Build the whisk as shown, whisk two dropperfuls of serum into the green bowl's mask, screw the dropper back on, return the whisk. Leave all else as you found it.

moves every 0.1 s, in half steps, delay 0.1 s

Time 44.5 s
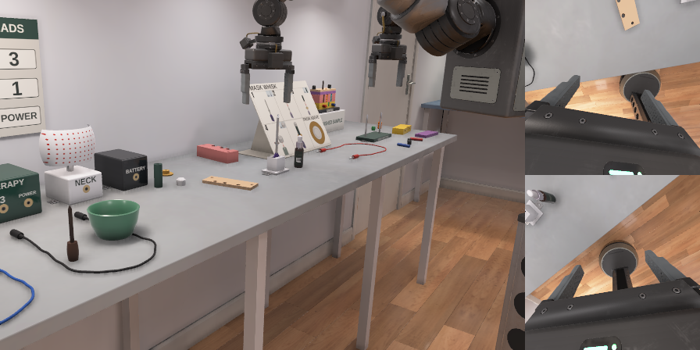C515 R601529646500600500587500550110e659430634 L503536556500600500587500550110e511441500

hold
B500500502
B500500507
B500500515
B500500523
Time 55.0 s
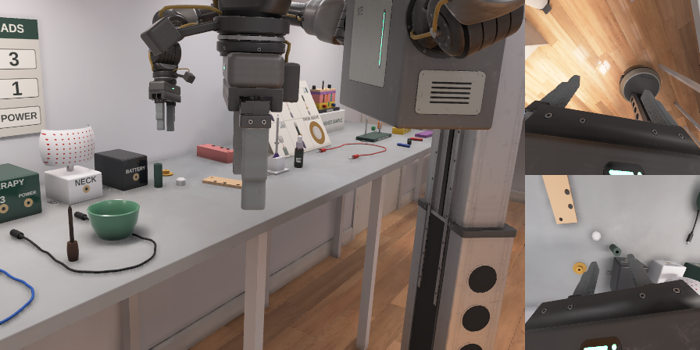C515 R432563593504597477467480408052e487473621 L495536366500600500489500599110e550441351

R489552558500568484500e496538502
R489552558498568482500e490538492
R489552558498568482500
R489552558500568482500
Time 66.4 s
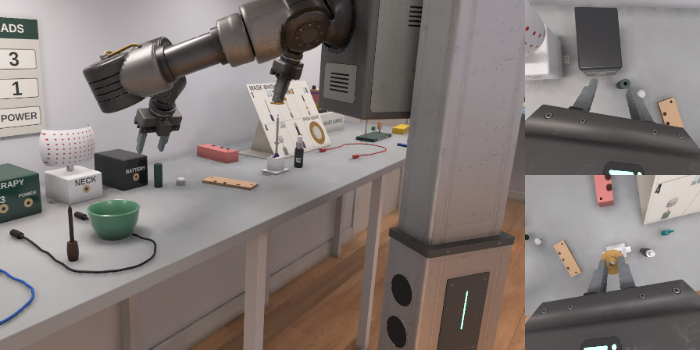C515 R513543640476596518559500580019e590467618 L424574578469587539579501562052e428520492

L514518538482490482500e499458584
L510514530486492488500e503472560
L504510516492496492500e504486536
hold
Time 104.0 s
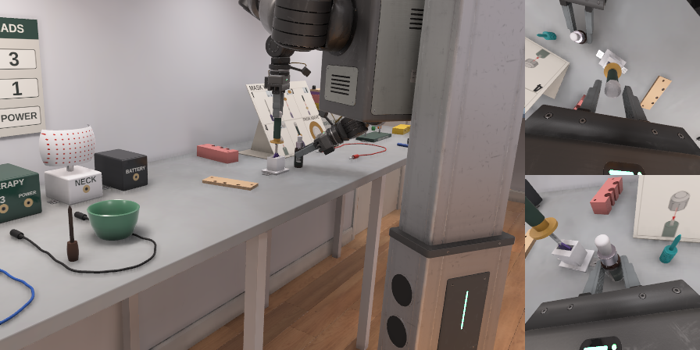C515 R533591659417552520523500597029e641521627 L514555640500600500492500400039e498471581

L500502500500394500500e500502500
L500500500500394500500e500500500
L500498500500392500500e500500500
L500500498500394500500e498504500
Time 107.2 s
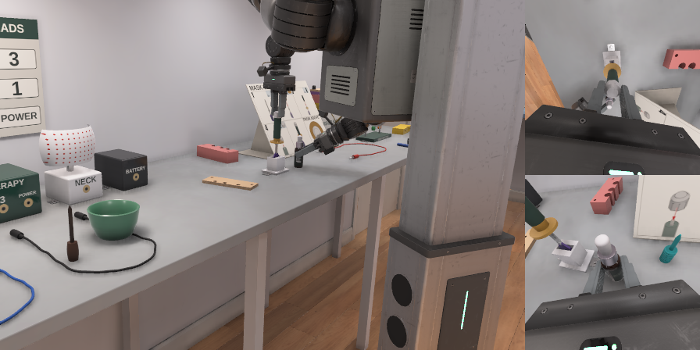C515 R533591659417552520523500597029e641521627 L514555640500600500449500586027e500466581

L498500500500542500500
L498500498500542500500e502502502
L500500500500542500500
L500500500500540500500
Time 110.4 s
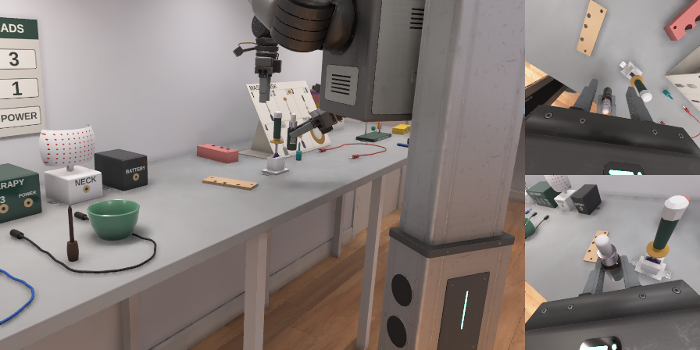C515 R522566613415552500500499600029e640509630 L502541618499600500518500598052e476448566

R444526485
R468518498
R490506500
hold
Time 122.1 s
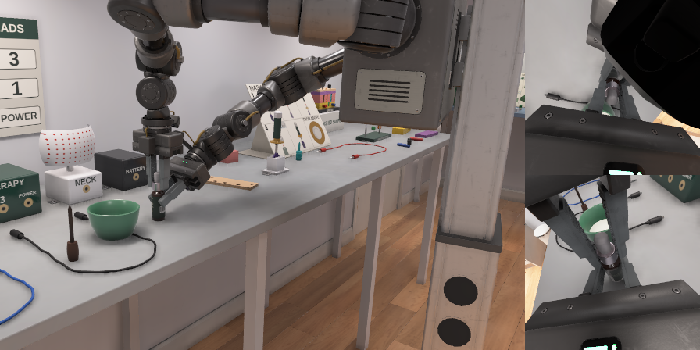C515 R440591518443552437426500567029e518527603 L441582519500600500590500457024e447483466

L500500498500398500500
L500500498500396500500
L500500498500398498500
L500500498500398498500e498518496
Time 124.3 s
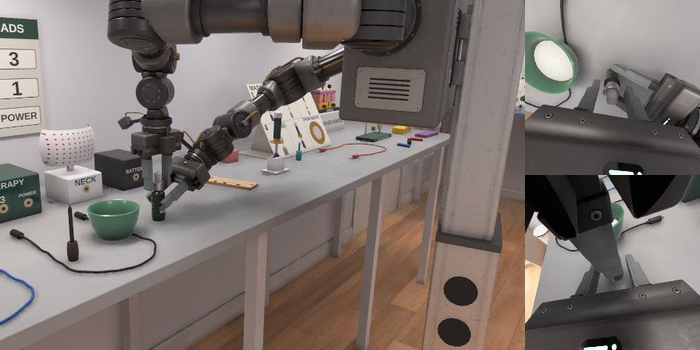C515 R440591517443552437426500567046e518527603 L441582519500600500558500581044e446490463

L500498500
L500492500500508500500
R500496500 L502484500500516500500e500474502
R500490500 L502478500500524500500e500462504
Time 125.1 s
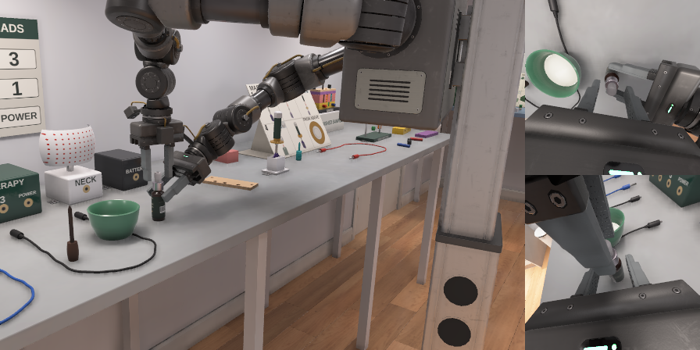C515 R440586518442552437426500567046e518525605 L441576519500600500577500564044e446483464

R502476498500500500460 L502472500500532500500
R500486500500500500460 L502476500500526500500
R500494502500500500460 L500482500500518500500
R500500500500500500461 L500492500500510500500
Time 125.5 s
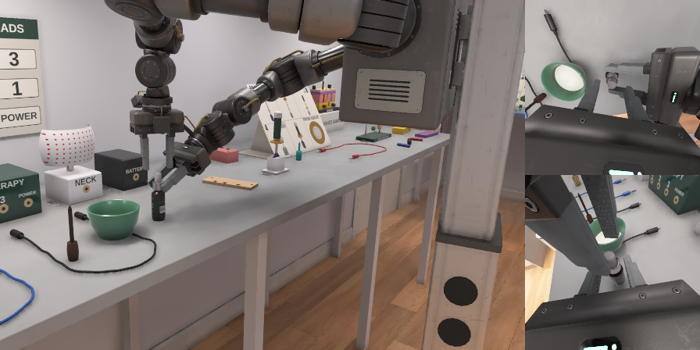C515 R440581518442552437426500568032e517521607 L441570519500600500589500546044e447478463

hold
hold
L500500500500500500460
L500500500500500500460
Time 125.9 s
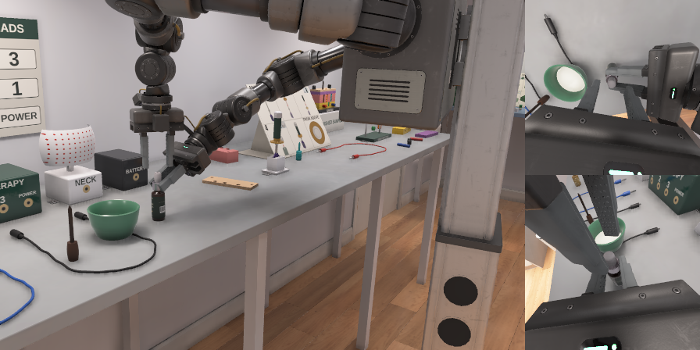C515 R440581518442552437426500568024e517521607 L441570519500600500590500544044e447477463

L500500500500500500460
L500500500500500500469
hold
hold
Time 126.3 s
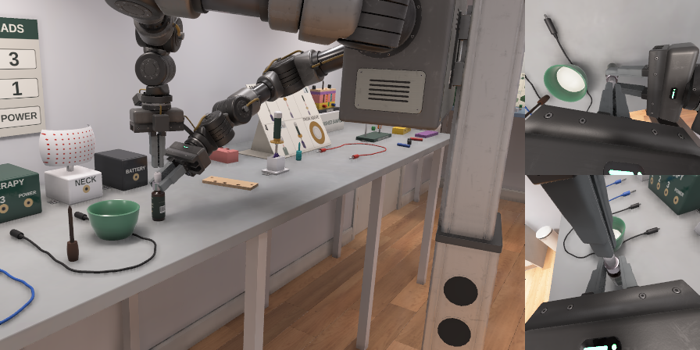C515 R440581518442552437426500568024e517521607 L441570519500600500590500544000e447477463

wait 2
R500500500 L500510500
L500518500
L500522500
L500520502
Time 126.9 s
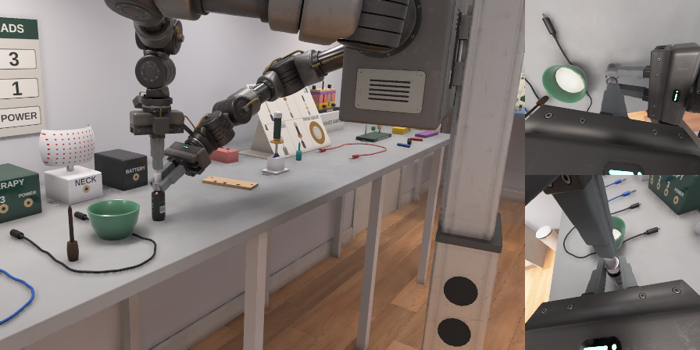C515 R440581518442552437426500568024e517521607 L441572519500600500590500544000e447479463

L500518500
L500514500
L500510500
hold
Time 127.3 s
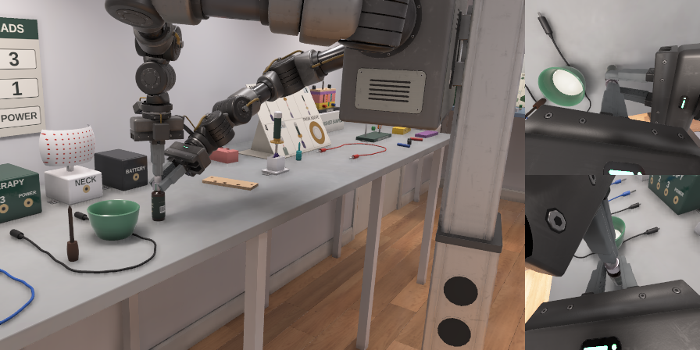C515 R440581518442552437426500568024e517521607 L441574519500600500590500544000e447481464

L500502500
L500496500
L500488500
L502482500
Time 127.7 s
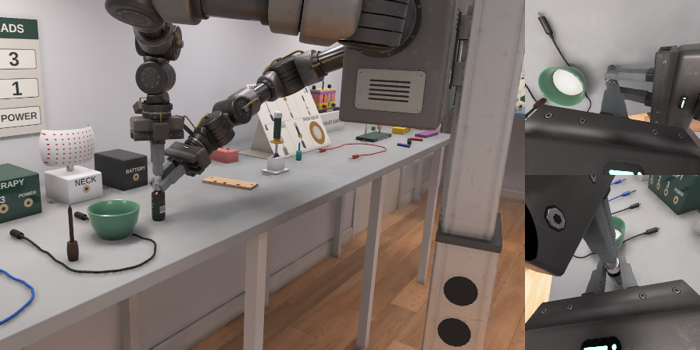C515 R440581518442552437426500568024e517521607 L441574519500600500590500544000e447480464

L502480500
L500480500
hold
R500498500 L500494500
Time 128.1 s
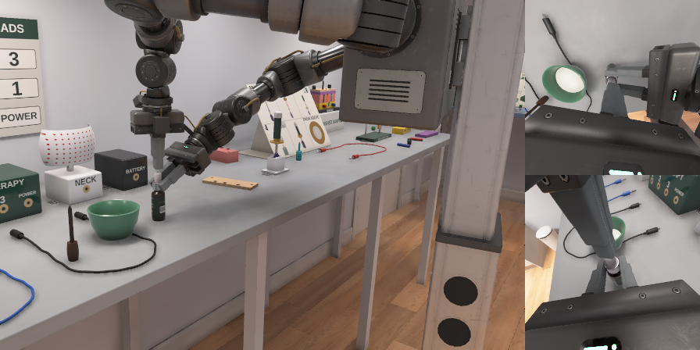C515 R440581518442552437426500567024e517521607 L441570519500600500590500544000e447478463

R500488500 L500488500
R500476500 L500478500e502478500
R502468500 L500468500e506460506
R502462500 L502460500e508452504
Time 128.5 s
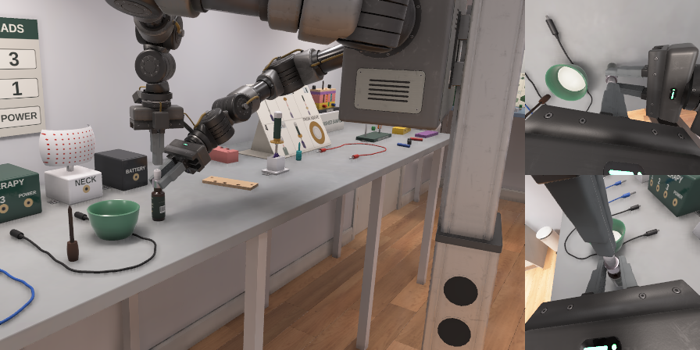C515 R440578517442552437426500568024e517519608 L441567519500600500590500544000e447473463

R500448500 L502448500e508454498
R500436498 L500436498e508456494
R494430492 L494430492e510452488
R486438480 L486438480e512448482
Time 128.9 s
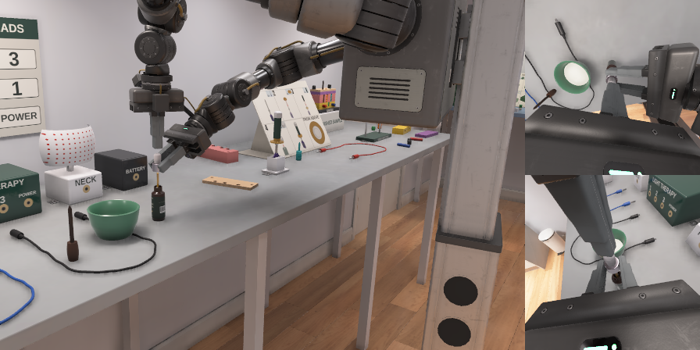C515 R440568518442552437426500568024e516513610 L441557519499600500590500544000e448466462

R469462456 L467462456e508456468
R451486435 L453488435e499480452
R443504423 L443504423e495498442
R443506423 L441508423
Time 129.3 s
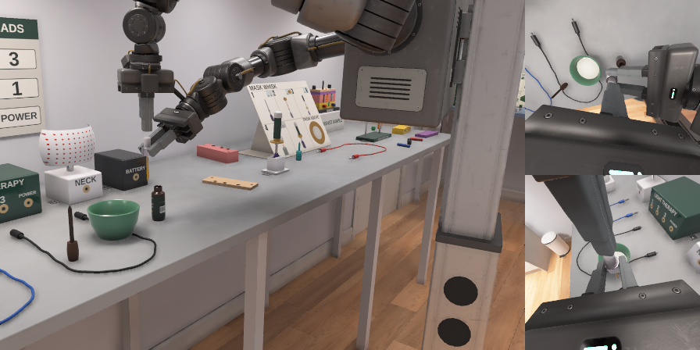C515 R433560508443552437426500567024e509508597 L434548509500600500590500544000e449457452

R449512433e473506410 L449512433
R461518446e481508420 L461518446498498500500
R478524470 L480524470e494524478
R492528490 L492526490
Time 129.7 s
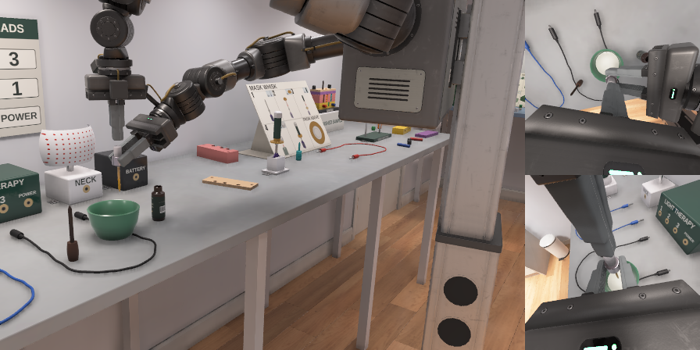C515 R423562495443552437426500567024e505509583 L424551496500600500590500544000e449459445

R498520500 L498518500
hold
R502500502
hold
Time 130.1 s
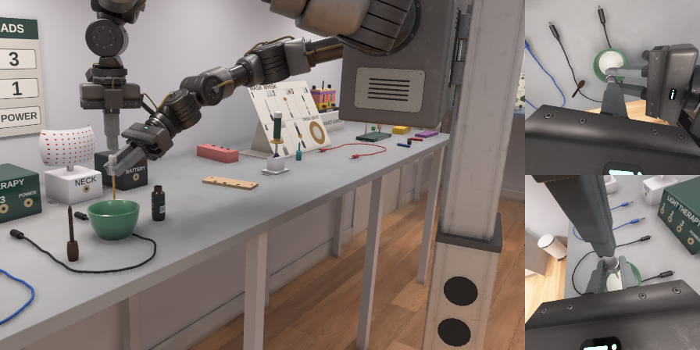C515 R422566494442552437426500568024e505511580 L423555495500600500590500544000e448463444

L502500500
hold
L500506500
L500514500
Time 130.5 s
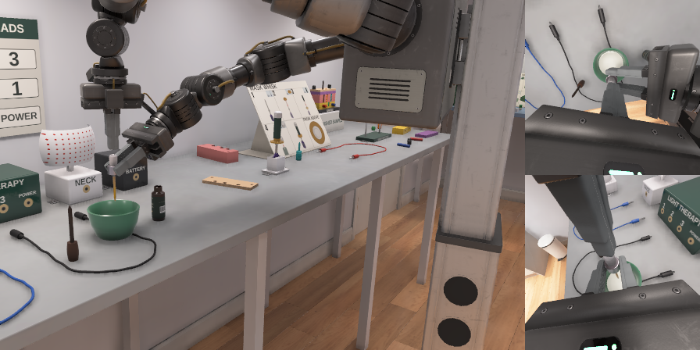C515 R422566494442552437426500567024e505511580 L423555495500600500590500544000e448463444

L500520500
L500520500
L500518500
L500516500
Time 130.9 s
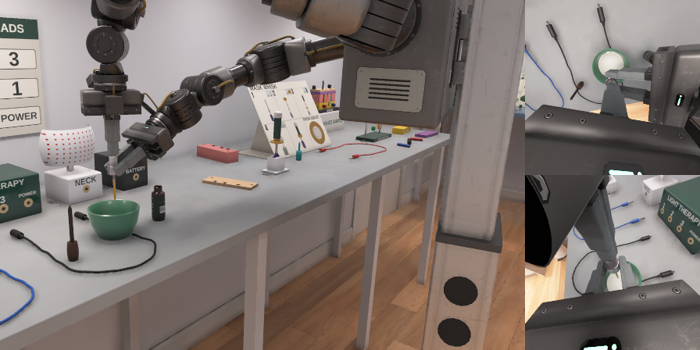C515 R422566494442552437426500567024e505511580 L423559495500600500590500544000e447466444

L502512500
L502508500
L502502500
L500494500
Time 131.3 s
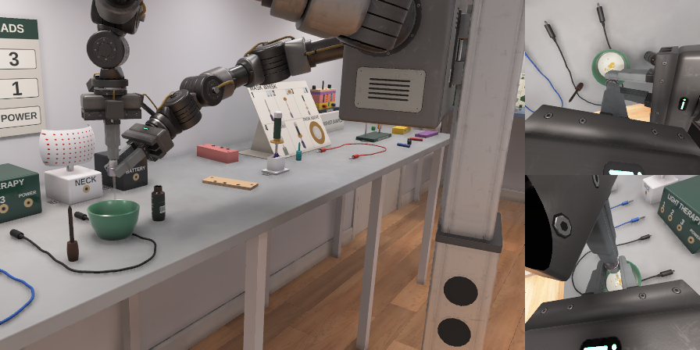C515 R422567494443553437426500568024e505512580 L423560495500600500590500544000e447466444

L500486500
L502482500
L502482500
L500482500
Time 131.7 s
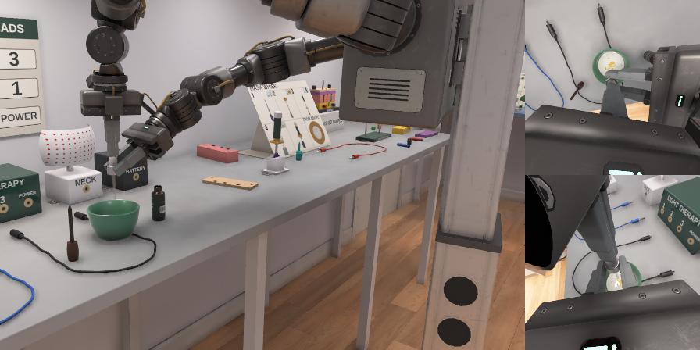C515 R422566494442552437426500567024e505511580 L423557495500600500590500544000e447464444

L500484500
hold
R500496500 L502492500
R502484500 L502482500
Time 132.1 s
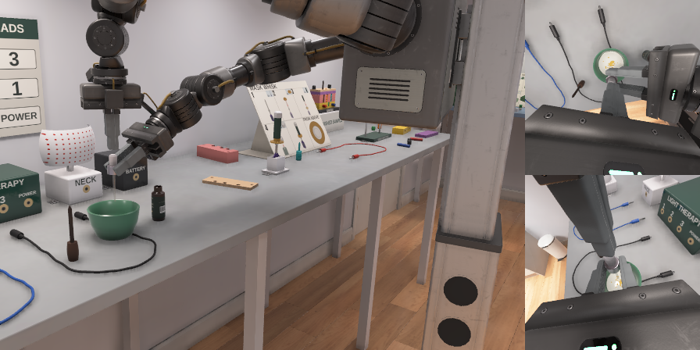C515 R422566494442552437426500567024e505511580 L423555495500600500590500544000e448463444

R508472510 L508474510
R520468526 L518470526
R533476546 L533476546500502500500e506478530
R545486561 L547486561
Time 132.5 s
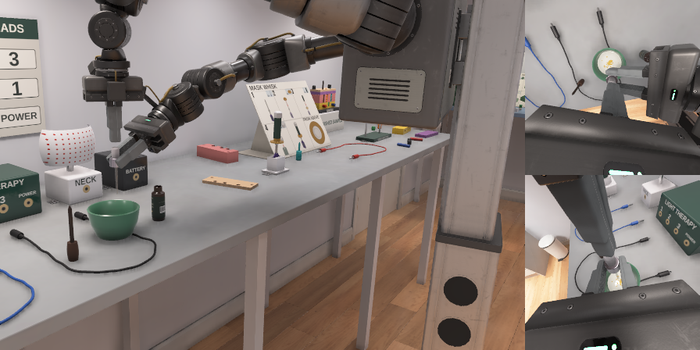C515 R424562496442552437426500568024e505509585 L425550497500600500590500544000e448461445

R551494569e527492584 L553494569
R551498569e531492582 L553496571
R547500561e531494572 L547498563
R541502549 L539502550
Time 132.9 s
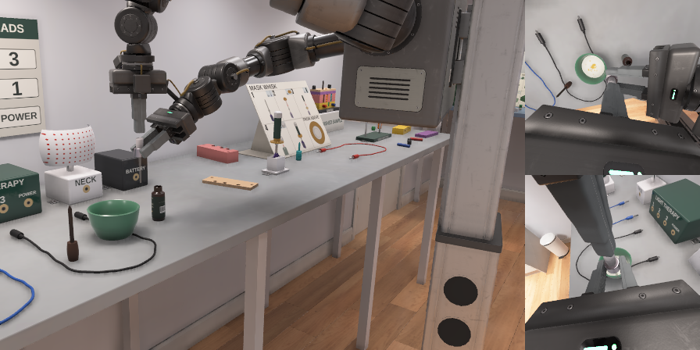C515 R434560510442552437426500568024e511507602 L435548511500600500590500544000e449458455

R528504536 L528506536
R514514518 L514514518
R504516504 L504516506
hold
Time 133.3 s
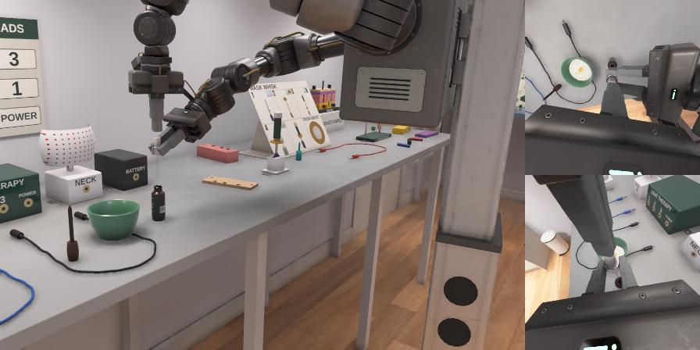C515 R440561518442552437426500567024e515508611 L441550519500600500590500544000e450459462

R500504500
hold
hold
hold
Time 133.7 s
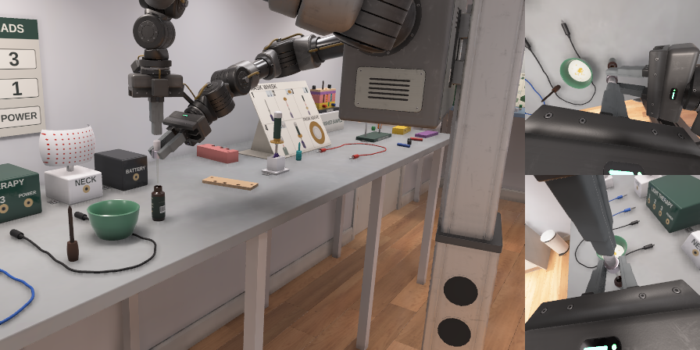C515 R440562518442552437426500567024e516509611 L441551519500600500590500544000e450460462

R498510498 L500512500
R498522498 L500524498
R500532498 L500534498
R500538500 L500538500
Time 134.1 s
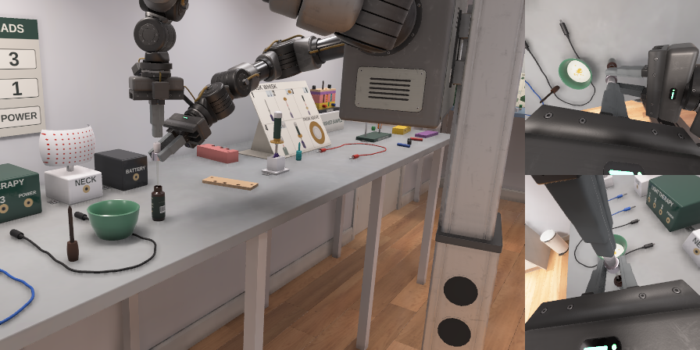C515 R440565517443552437426500567024e516510610 L441553519500600500590500544000e449462463

R500548502 L500548500
R502554500e504530488 L500554500
R502548500 L500546500
R500532500 L500534500
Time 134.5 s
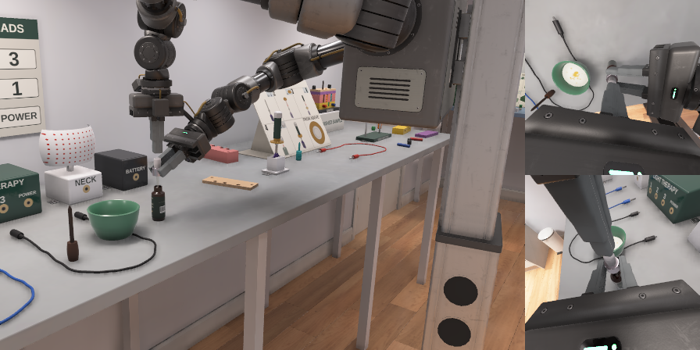C515 R440576517443552437426500567024e517518608 L441564519500600500590500544000e448470464

R500516500 L502526500
L502522500
L502520500
L500518500e500506504
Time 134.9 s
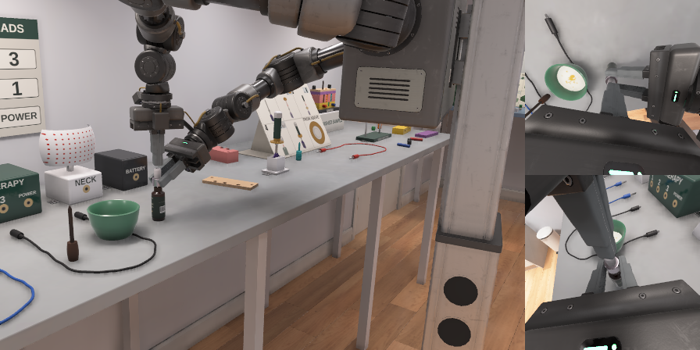C515 R440579517442552437426500567024e517519607 L441570519500600500590500544000e447474465

R500500500 L500518500
L500516500
hold
hold
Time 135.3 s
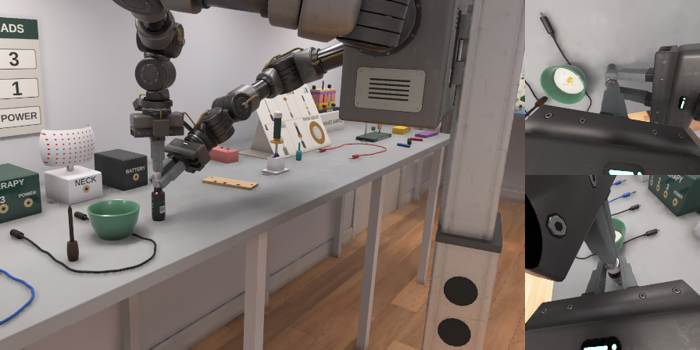C515 R440580518443553437426500568024e517520607 L441573519500600500590500544000e447475465

L500496500
L500490500
L500484500
L500482500
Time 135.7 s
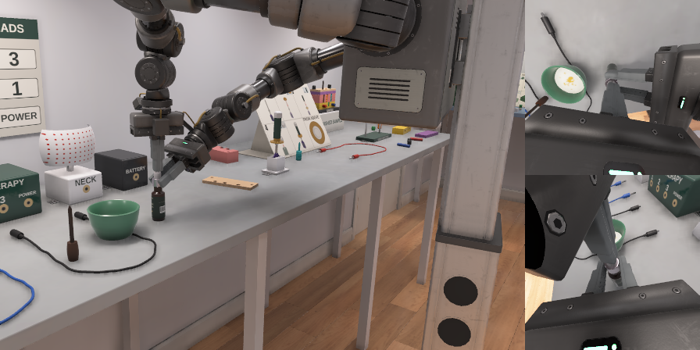C515 R440579517442552437426500568024e517519607 L441572519500600500590500544000e447474465

L500480500
L500482500
L500488500
R500500502 L502494500
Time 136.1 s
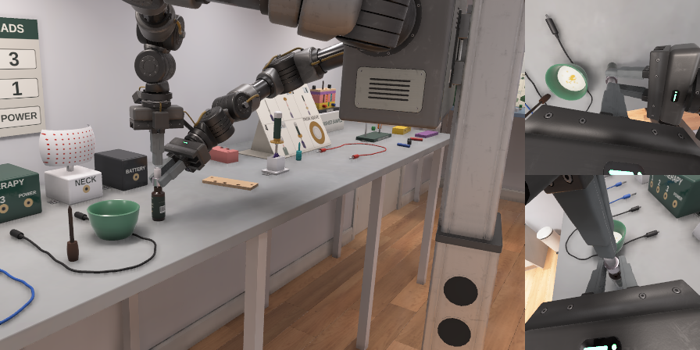C515 R440579517442552437426500567024e517519607 L441568519500600500590500544000e448472464

R500488502 L502488500
R500474500 L500474500
R500456500 L500454500
R502440498 L500438500
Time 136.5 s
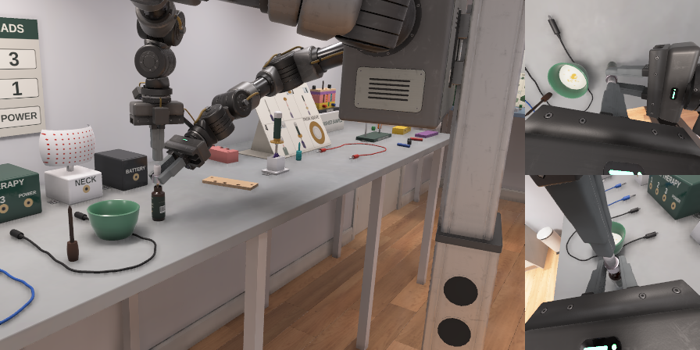C515 R440575518442552437426500568024e517516609 L441564519500600500590500544000e448468463

R500428496e488448510 L498428498e510448490
R492428488 L494430488e512446484
R474452462 L474454462
R455482437 L453482437
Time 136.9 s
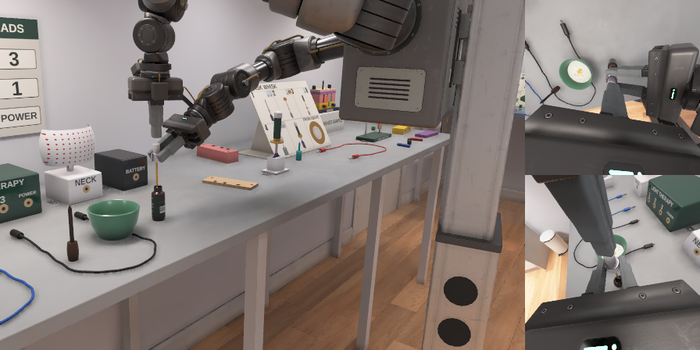C515 R439562517442552437426500568024e515508610 L440551518500600500590500544000e450460461

R439498421 L439500421
R437506419e463502402 L439506419
R447512427e471504406 L445512427
R459516441e479510414 L457516443
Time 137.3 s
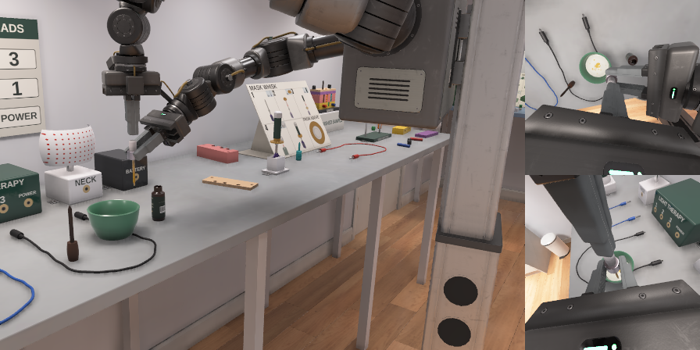C515 R427561500443552437426500567024e506508588 L428549501500600500590500544000e449460447

R476526466 L476524466
R490528488 L492528488
R498520500 L498522498
R500508504
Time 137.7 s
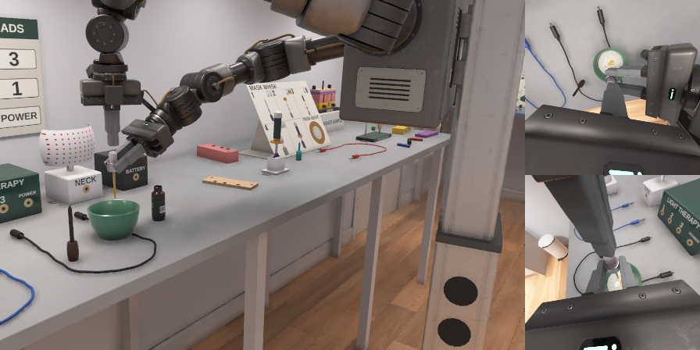C515 R422566493443552437426500567024e505511580 L423555495500600500590500544000e448463444

hold
hold
hold
hold
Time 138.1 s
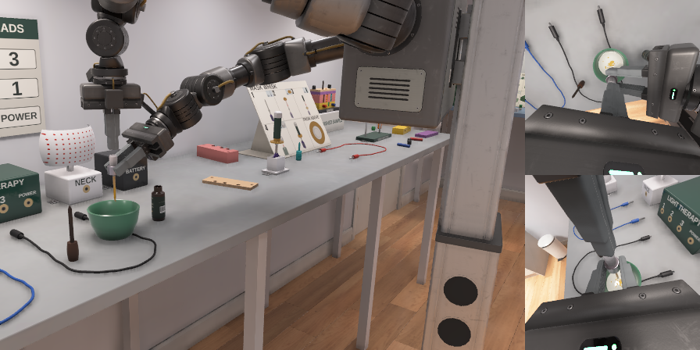C515 R422566494442552437426500567024e505512580 L423555495500600500590500544000e448463444

L500510500
L500518500
L500522500
L500518500
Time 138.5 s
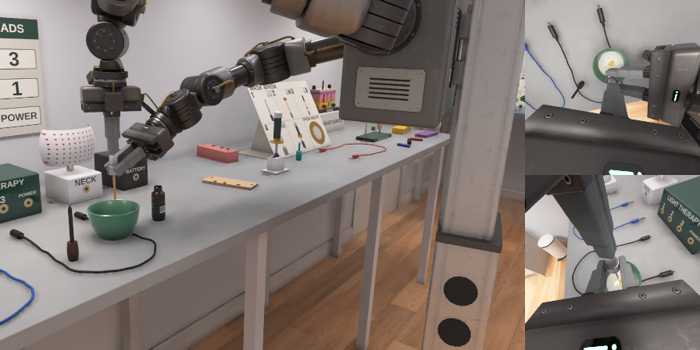C515 R422566494442552437426500567024e505512580 L423557495500600500590500544000e447464444

L500516500
L500516500
hold
hold
